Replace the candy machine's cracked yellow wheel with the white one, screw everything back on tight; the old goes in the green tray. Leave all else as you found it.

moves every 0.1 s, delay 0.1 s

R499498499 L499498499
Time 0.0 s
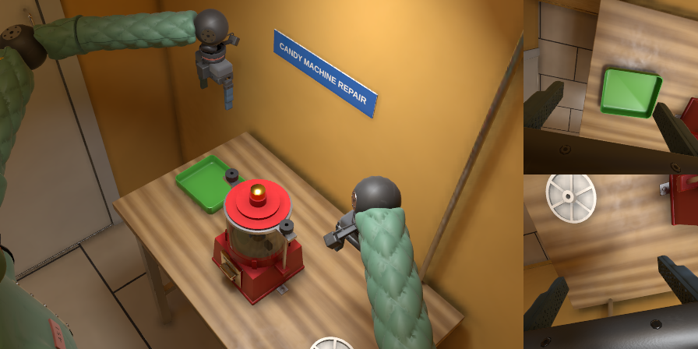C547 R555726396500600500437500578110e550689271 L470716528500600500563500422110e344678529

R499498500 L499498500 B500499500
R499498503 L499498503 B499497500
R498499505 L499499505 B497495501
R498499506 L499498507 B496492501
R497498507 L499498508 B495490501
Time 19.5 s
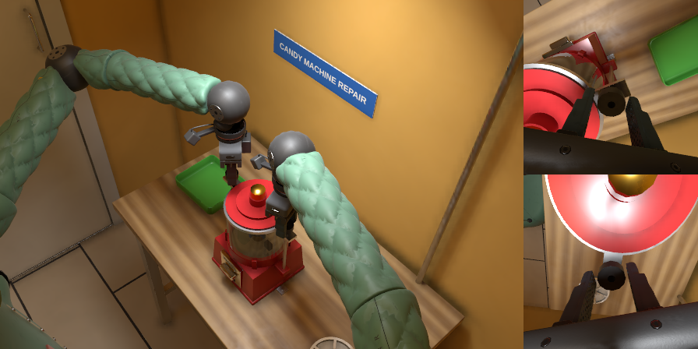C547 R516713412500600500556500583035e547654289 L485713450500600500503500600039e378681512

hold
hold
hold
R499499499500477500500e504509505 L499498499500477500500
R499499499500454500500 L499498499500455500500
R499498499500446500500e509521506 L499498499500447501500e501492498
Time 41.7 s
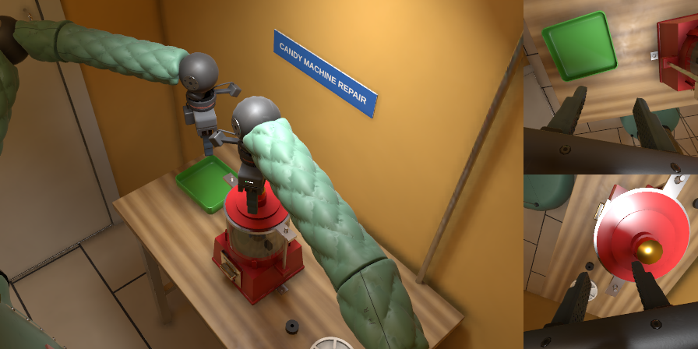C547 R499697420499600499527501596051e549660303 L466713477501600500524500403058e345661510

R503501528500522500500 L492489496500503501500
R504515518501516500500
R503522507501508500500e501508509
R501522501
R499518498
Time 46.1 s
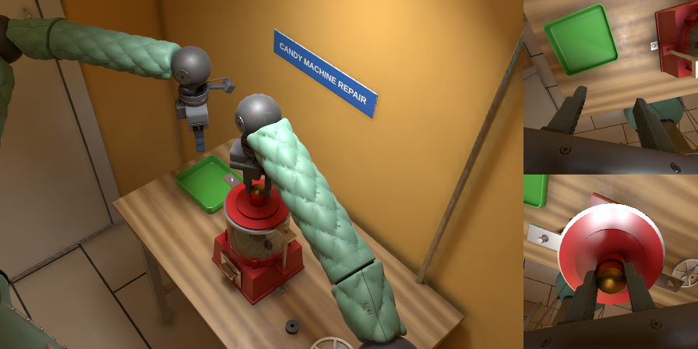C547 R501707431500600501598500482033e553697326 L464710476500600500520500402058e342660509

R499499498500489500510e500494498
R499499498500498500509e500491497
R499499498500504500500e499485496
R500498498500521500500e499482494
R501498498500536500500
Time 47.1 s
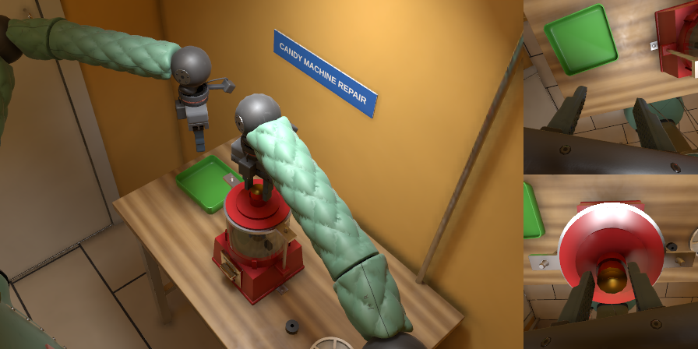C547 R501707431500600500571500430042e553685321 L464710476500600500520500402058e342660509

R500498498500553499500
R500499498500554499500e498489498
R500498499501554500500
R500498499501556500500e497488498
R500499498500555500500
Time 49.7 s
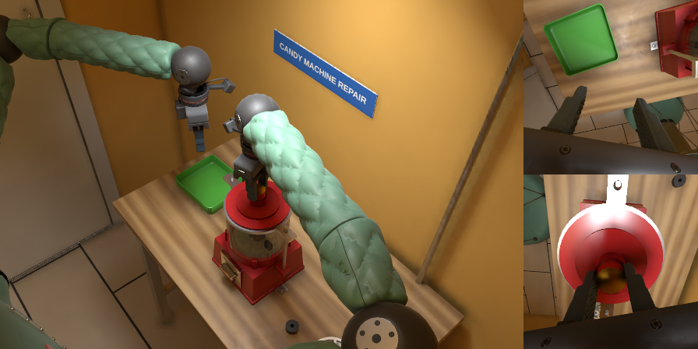C547 R500707431500600500554500584033e540645311 L463710476500600500520500402058e342660509

R500499499500452500500
R500499498500443500500e511525508
R501499499500445500500
R501499499500444500500e510525508
R501499499500444500500
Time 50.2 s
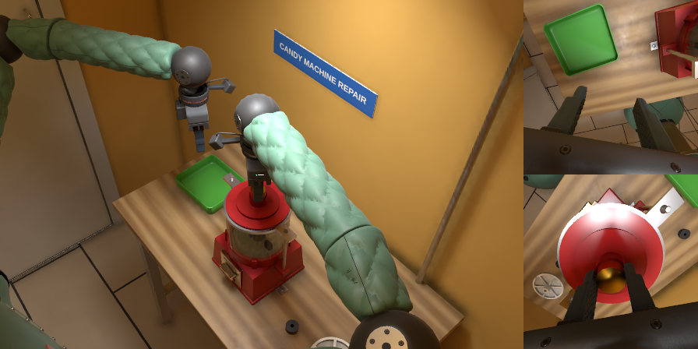C547 R500707431500600500480500598033e544653312 L464710476500600500520500402058e342660509

R501499499500444500500e508523509
R501499499500443500500
R501499499500442500500e507523509
R500499500500443500500
R500499500500443500500e505520509
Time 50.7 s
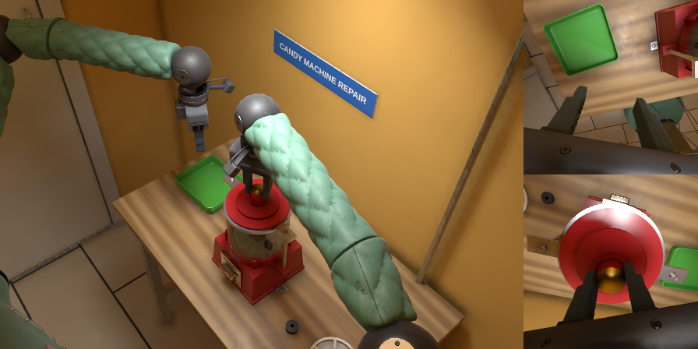C547 R501707431500600499405500531033e548663315 L464710476500600500520500402058e342660509

R500499500501442500500
R500499500501443500500e505521508
R500499500500443500500
R500499500500444500500e504520508
R500499500500443501500
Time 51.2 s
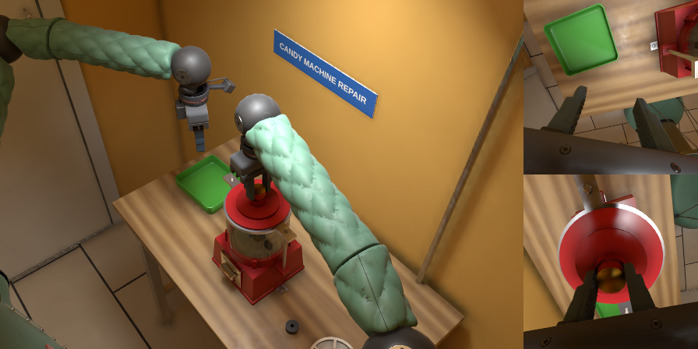C547 R501707431501600500426500433033e551672317 L464710476500600500520500402058e342660509

R499499500500442501500e503520509
R499499500500443500500
R499499500500443500500e502517509
R499499499500443500500
R499499499500443500500e502518508
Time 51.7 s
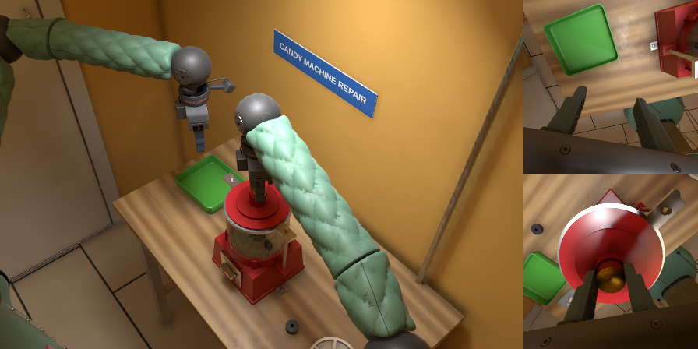C547 R501707431501600500523500403033e552680320 L464710476500600500520500402058e342660509

R499499499500444500500
R499499499500444500500e501517508
R499499499500443500500
R499499499500445500500e501517507
R499499499500463500500e500506504
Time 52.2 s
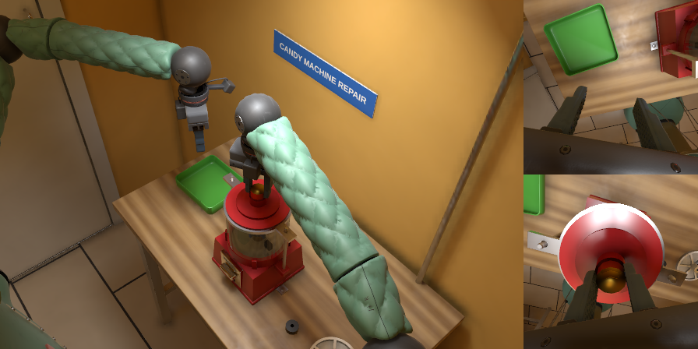C547 R501707431500600501596500473033e553688322 L463710476500600500520500402058e342660509

R500499499500484500510e499497502
Re499492499
R500499498500502500500e498489499
R500499498500516500500e498482494
R500498498500531500500
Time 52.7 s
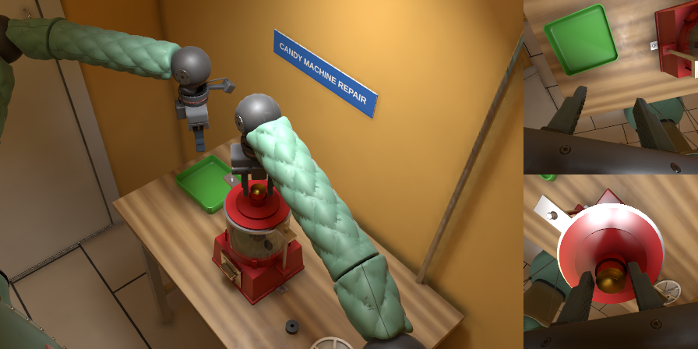C547 R501707431500600500600500506043e553685321 L464710476500600500520500402058e342660509

R500498498500541500500e498488498
R500499499500548500500
R500498498500554500500e497488499
R499498498500555500500
R500498499500557500500e497487498
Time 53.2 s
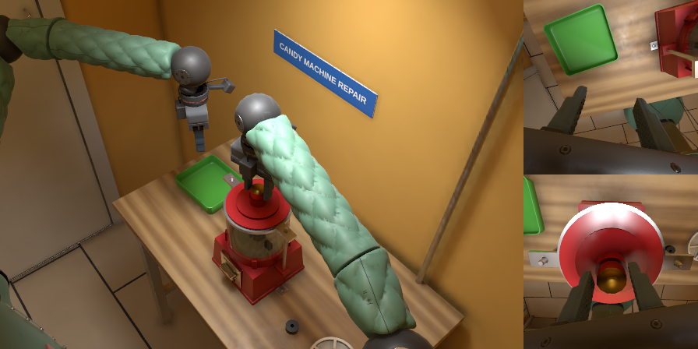C547 R501707431500600500574500433043e551676318 L464710476500600500520500402058e342660509

R500499499501556500500
R499498498501556500500e496487499
R500499498500555500500
R500498499500556500500e495485500
R499499499500556500500
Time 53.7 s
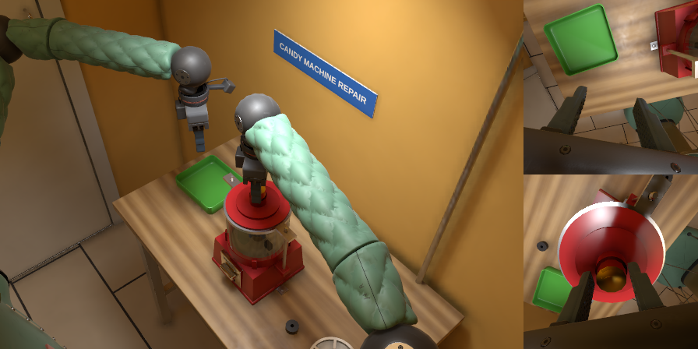C547 R501707431500600500477500403043e549667316 L464710476500600500520500402058e342660509

R499498498500557500500e494484500
R500499498500555500500
R500497498500556500500e494485500
R500498499500557500500
R500499499500556500500e493484500
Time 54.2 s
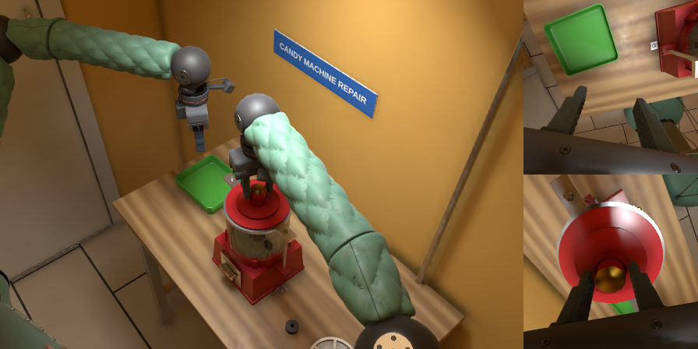C547 R501707431500600499404500473043e546657313 L464710476500600500520500402058e342660509

R500499498500556500500
R500498498501555500500e491483500
R500498499501556500500
R499498498500555500500e490482502
R499498498500556500500
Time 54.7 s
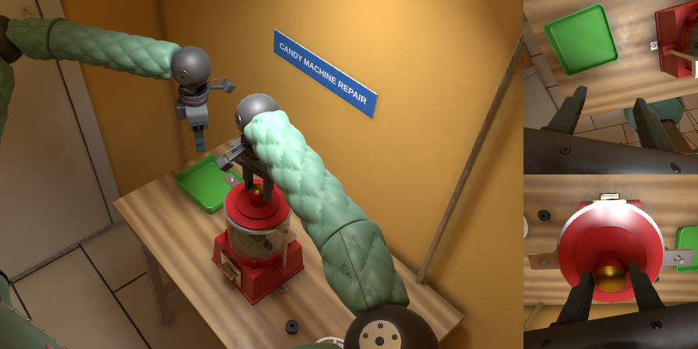C547 R501707431500600500430500571043e541646311 L463710476500600500520500402058e342660509

R500498499500555500500e488480503
R500499499500556500500
R499498499500558500500e485478503
R500498498501555500478
R500498498501534500500
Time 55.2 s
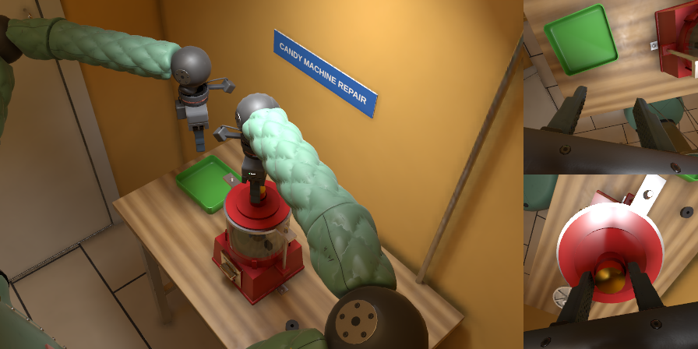C547 R501707431499600499529501596043e533633310 L464710476500600500520500402058e342660509

R500499498500511500500
R500499499
hold
hold
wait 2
R500499499500475500500e508513507
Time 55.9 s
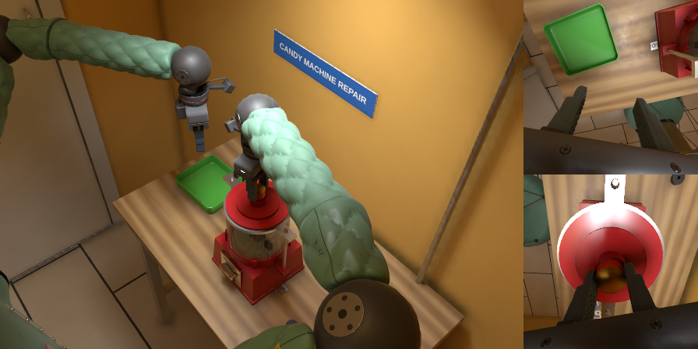C547 R501707431500600500557500582033e531629309 L464710476500600500520500402058e342660509

R500499499500450500500
R500499499500441500500e519530508
R500499499500443500500
R500499499500441500500e516529508
R500499499500441500500
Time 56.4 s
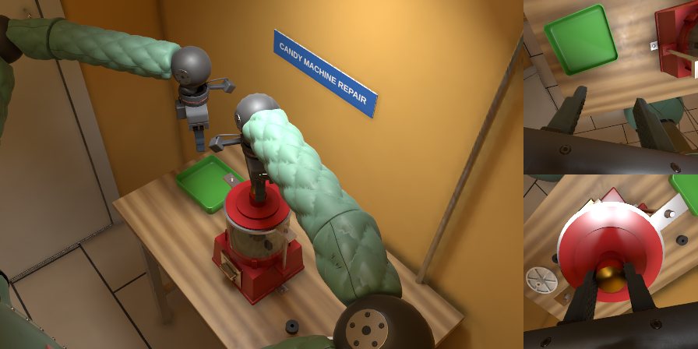C547 R501707431500600500481500598033e537639310 L464710476500600500520500402058e342660509

R500499499500444500500e513527509
R500499499500443500500
R500499499500443500500e511525509
R500499499500444500500
R500499499500444500500e509524509
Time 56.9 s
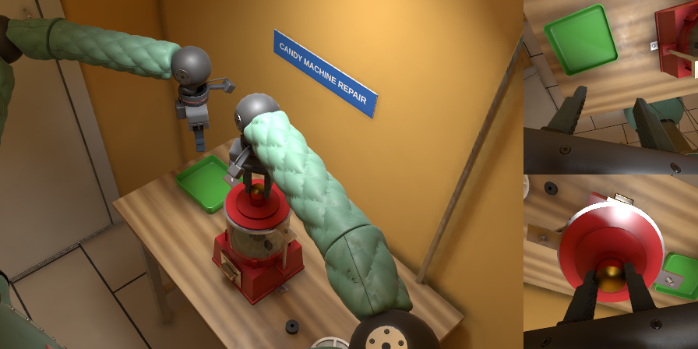C547 R501707431500600500402500519033e543651312 L464710476500600500520500402058e342660509

R500499499500444500500
R500499499500444500500e508523509
R500499499500444500500
R500499499500445500500e506520508
R500499499500445500500
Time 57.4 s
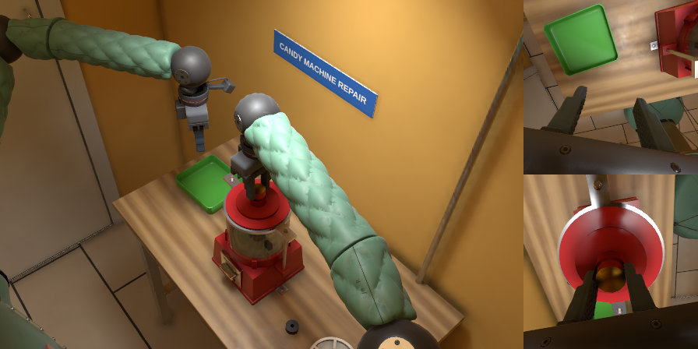C547 R501707431501600500434500425033e548662315 L464710476500600500520500402058e342660509

R500499499500444500500e506522508
R500499499500444500500
R500499499500444500500e504520509
R500499499500444500500
R500499499500446500500e503518509
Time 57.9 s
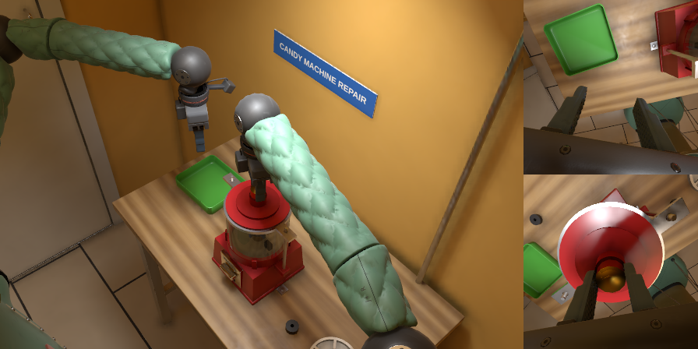C547 R501706431501600500534500406033e550671317 L464710476500600500520500402058e342660509

R500499499500446500500
R500499499500444500500e503518508
R500499499500445500500
R500499499500449500500e502517508
R500499499500469500500
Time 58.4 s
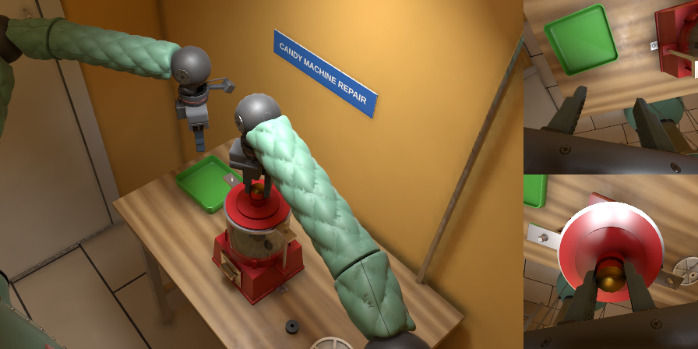C547 R501706431500600500598500481033e552680319 L464710476500600500520500402058e342660509

R500499499500490500510
R500499499500499500509
R500499499500506500500
R500499499500525500500
R500498498500544500500e498491499
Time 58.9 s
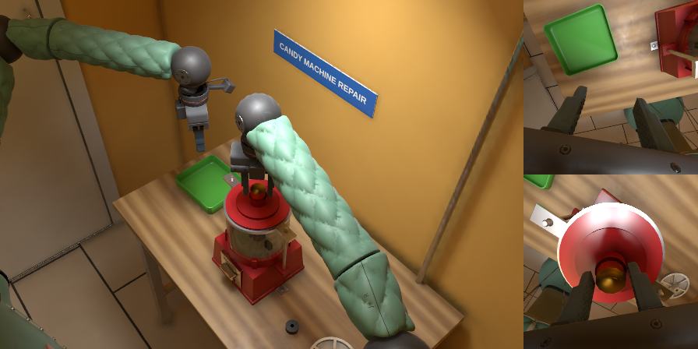C547 R501707431500600500599500490042e552681320 L464710476500600500520500402058e342660509

R500498498500553500500
R499498498500555500500e497486498
R499498499500556500500
R500498499500555499500
R500499498500555500500e497489499
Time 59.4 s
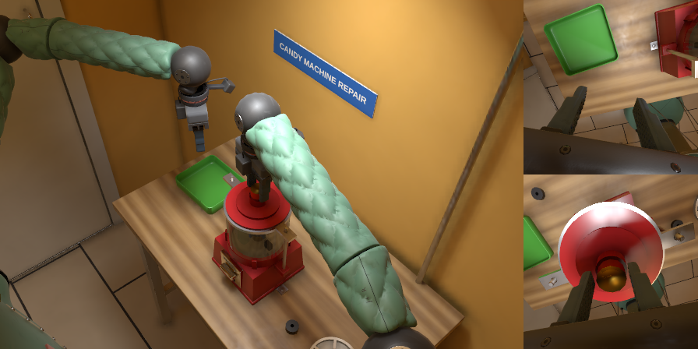C547 R501706431500600500543500410042e551674318 L463710476500600500520500402058e342660509

R500499498501556500500
R500498498500556500500e496486498
R499498499500555500500
R499498499500557500500e494484500
R500499499500556500500
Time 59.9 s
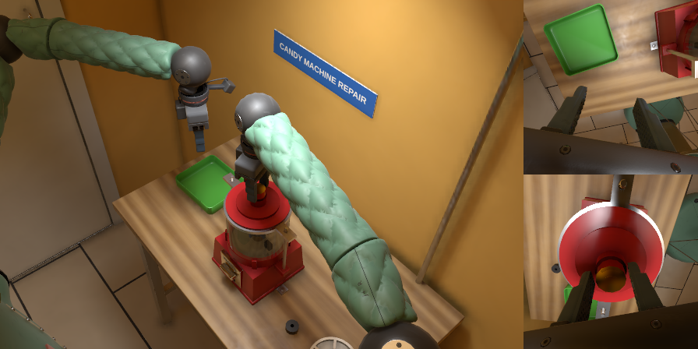C547 R501707431500600500443500418042e549665315 L463710476500600500520500402058e342660509

R500498498500556500500e494485500
R500498498500556500500
R500498498500557500500e493483500
R500499499500556500500
R500498499500556500500e492483501
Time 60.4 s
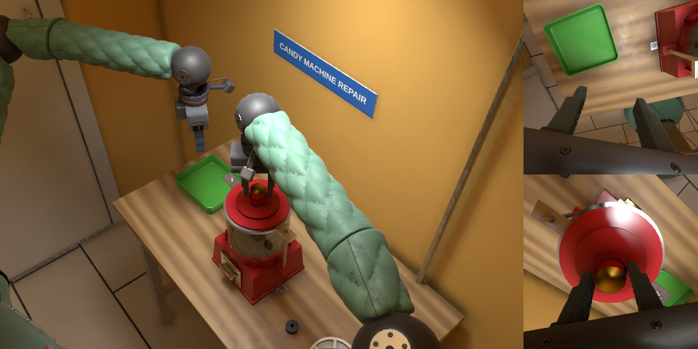C547 R501706431500600499401500512042e545654313 L464710476500600500520500402058e342660509

R499499499500555500500
R500498499501556500500e491483501
R500499498500557500500
R500498498500556500500e488480502
R499498499500555500500
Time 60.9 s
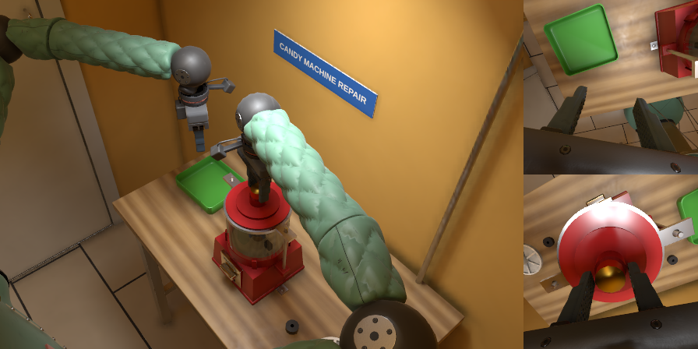C547 R501707431499600499463500593042e540643311 L464710476500600500520500402058e342660509

R499498499500555499500e487479503
R500499498500557500500
R500498498501556500479e484478503
R500498498501536500500
R499498499500513500500
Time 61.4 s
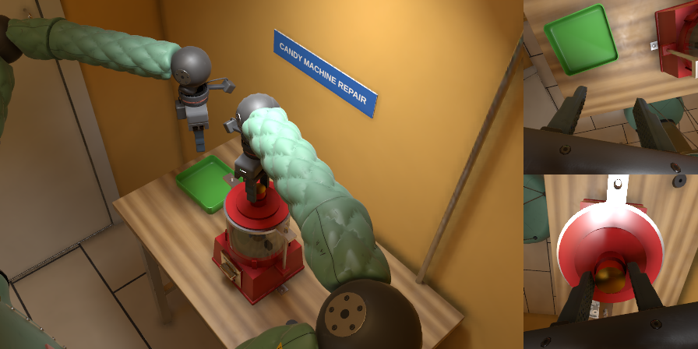C547 R501707431500600500559500580035e531630310 L464710476500600500520500402058e342660509

hold
hold
hold
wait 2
R500498499500475500500
R500498499500450500500e518527506
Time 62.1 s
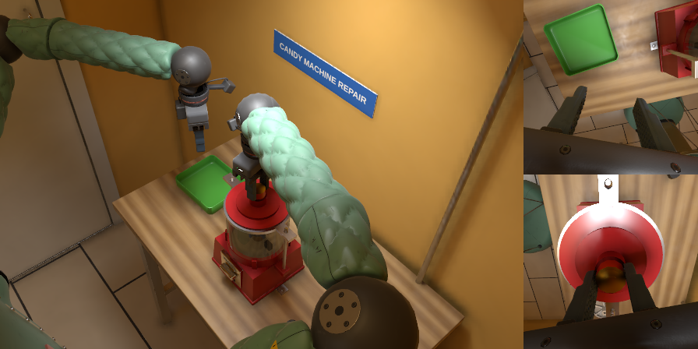C547 R501707431499600500563500578033e530628310 L464710476500600500520500402058e342660509

R500498499500442500500
R500498499500442500500e518530507
R500498499500442501500
R500498499500441501500e516529508
R500498499500442500500
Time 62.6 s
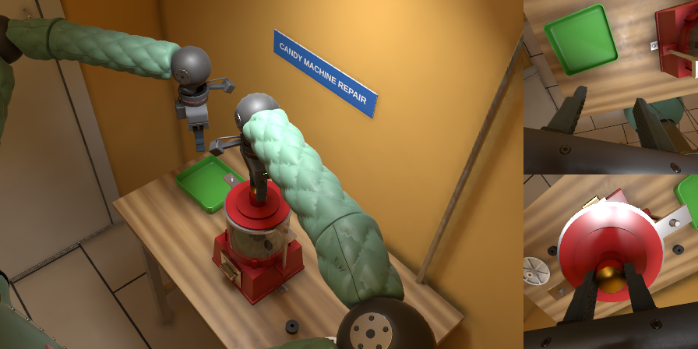C547 R501706431500600499457501590033e538641311 L463710476500600500520500402058e342660509

R500498499500444500500e512525508
R500498499500444501500
R500498499500443500500e510525508
R500498499500444500500
R500498499500443501500e509524508
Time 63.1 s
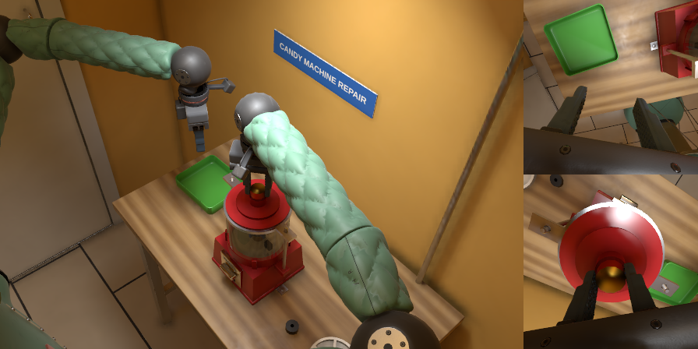C547 R501706431501600499400501506033e544653313 L464710476500600500520500402058e342660509

R500498499500444501500
R500498499501444500500e507522509
R500498499501444500500
R500498499500444501500e506521508
R500498499500445500500
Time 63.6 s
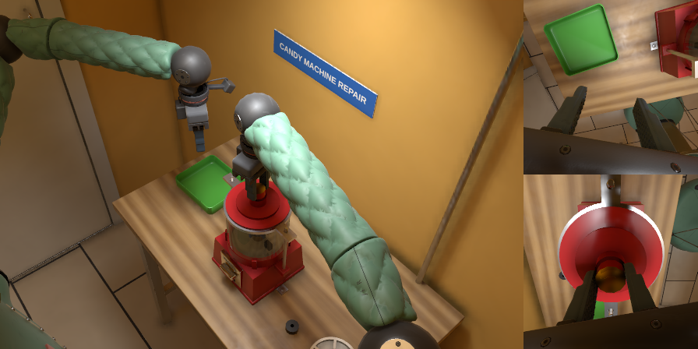C547 R501706431501600500447500415033e548664315 L464710476500600500520500402058e342660509

R500498499500445500500e505520508
R500498499500445500500
R500498499500444500500e504520509
R500498499500444500500
R500498499500444500500e503518508
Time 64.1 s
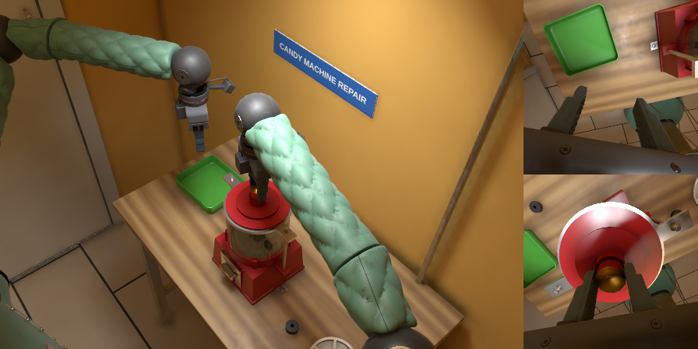C547 R501706431501600500548500413033e551673317 L464710476500600500520500402058e342660509

R500498499500445500500
R500498499500444500500e502517509
R500498499500448500500
R500498499500468500500
R500498499500489500510
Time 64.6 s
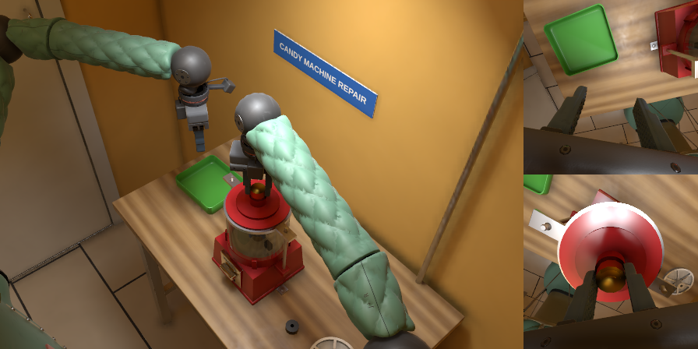C547 R501706431500600500600500493033e552681320 L464710476500600500520500402058e342660509

R500498499500499500509
R500498499500505500500
R500499499500523500500e499495500
R500499499500543500500
R500498498501554500500e498490498
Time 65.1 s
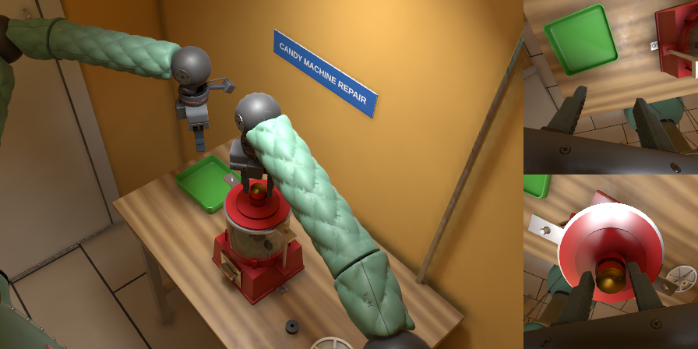C547 R501706431500600500597500474042e552681320 L464710476500600500520500402058e342660509

R499499498500556500500e498488497
R499498498500556500500
R500498499500555500500e497488499
R500498499500555500500
R500499498500556500500e496487499
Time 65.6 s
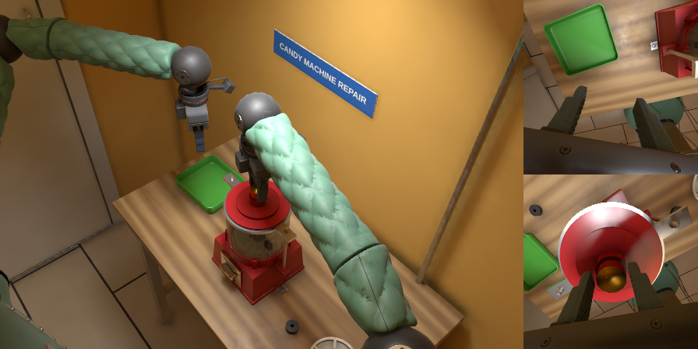C547 R501706431500600500524500403042e551672317 L464710476500600500520500402058e342660509

R500499498500556500500
R500498499501556500500e495485499
R499498499500556500500
R499498498500555500500e495486500
R500499498500556500500
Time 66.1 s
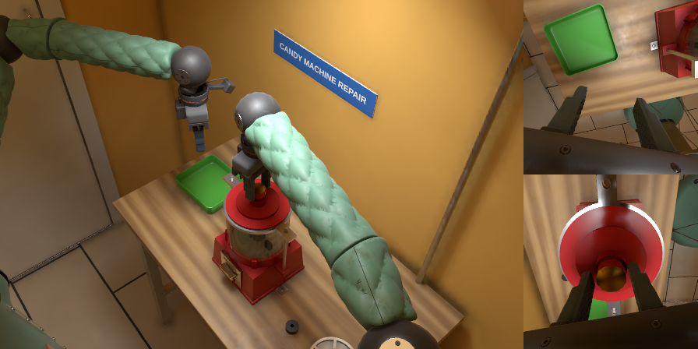C547 R501706431500600500427500431042e548663315 L463710476500600500520500402058e342660509

R500498499500557500500e494485500
R500499499500556500500
R499498499500556500500e492482500
R500498498500555500500
R500498498500555500500e492484500
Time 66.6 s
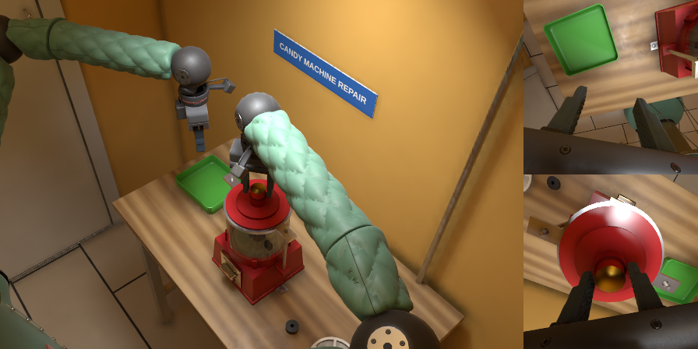C547 R501706431500600499405500531042e544653313 L464710476500600500520500402058e342660509

R500499498500556500500
R500498499500555500500e490482501
R500498499501556500500
R499498498500555499500e489481502
R499499498500556500500e487479503
